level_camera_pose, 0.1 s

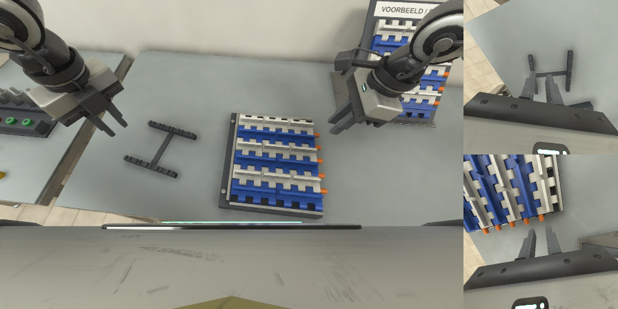R 245 338 252, -17 98 2, 12 0 99, 21. L -251 309 227, 0 100 0, 62 0 78, 21. Base. Head 0 63. Camera 431, 0 89 45, 100 0 0
R561585313483598502512500599021 L437577307500600500562500578021 B500500500 E500500

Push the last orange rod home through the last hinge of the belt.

R569579309483598502512500599021 E500499
